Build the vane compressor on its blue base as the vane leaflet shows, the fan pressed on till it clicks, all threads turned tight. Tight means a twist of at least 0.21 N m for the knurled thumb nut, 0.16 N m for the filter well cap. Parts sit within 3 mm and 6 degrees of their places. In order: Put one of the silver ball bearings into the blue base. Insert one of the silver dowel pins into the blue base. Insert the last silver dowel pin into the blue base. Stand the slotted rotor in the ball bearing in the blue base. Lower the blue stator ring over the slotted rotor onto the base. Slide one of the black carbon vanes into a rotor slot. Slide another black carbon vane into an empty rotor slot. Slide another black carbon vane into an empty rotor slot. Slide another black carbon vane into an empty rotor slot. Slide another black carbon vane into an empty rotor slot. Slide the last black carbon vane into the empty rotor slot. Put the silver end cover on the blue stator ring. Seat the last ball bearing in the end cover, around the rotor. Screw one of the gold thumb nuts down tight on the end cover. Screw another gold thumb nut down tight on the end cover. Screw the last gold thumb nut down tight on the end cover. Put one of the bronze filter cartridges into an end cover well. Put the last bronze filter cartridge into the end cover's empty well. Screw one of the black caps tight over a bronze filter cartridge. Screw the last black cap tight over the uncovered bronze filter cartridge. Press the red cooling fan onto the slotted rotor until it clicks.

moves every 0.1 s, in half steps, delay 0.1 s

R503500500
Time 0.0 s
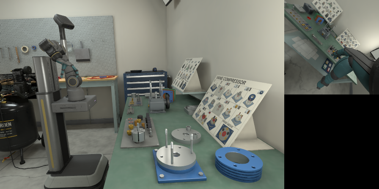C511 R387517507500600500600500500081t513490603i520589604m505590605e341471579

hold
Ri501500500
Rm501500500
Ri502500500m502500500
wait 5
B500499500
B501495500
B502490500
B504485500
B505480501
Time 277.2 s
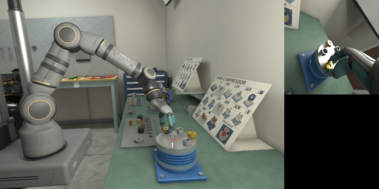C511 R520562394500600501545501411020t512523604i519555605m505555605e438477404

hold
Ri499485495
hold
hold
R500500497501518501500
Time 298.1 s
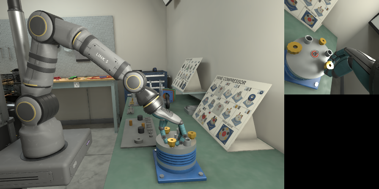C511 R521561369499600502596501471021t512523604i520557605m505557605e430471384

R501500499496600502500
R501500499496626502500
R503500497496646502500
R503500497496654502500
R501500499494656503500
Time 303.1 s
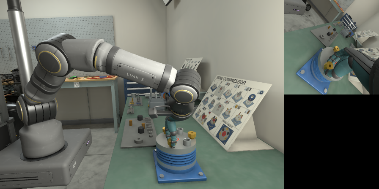C511 R521561369500600499510501600021t512521604i521555605m506555605e450493355

R499500499501658501500i498493498
R499500499500658500500
R497500497500646500500
R497500497499622499500
R499500499499600499500
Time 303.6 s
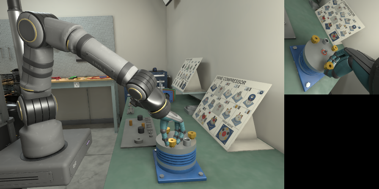C511 R521561369499600500593501536021t512522605i520555606m505556605e433475368

R499500499500586500500m499493497
R500500500500580500500
R500500500500578500500
R500500500500578500500
R500500500499578501500
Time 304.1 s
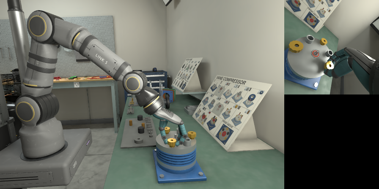C511 R521561369499600501597501475021t513522605i520556606m505556605e430472383

R499500499499592501500
R500500497496616502500
R500500497496638502500
R500498497493652502500
R500500497496656502500
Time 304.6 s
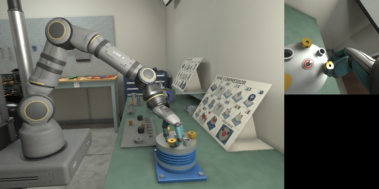C511 R521561369500600503552502415021t513522605i520556606m505555605e436474396

R500500500496656502500
R500500500499656501500
R500500500499656501500
R500500500500632503500
R500500500500588503500
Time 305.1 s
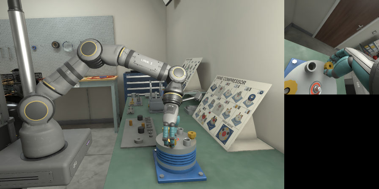C511 R521561369502600501455501411021t512521605i520555605m504555605e456491404

R500500500500546503500t501507498i500496499m500497499
R500500500500522503500t501500500i500499500m500499500
R500500500501506501500t500499500i500501500m500501500
R500498500501492501500t500498500i499502500m500502500
R500500500500460500500t500498500i499503500m500502500
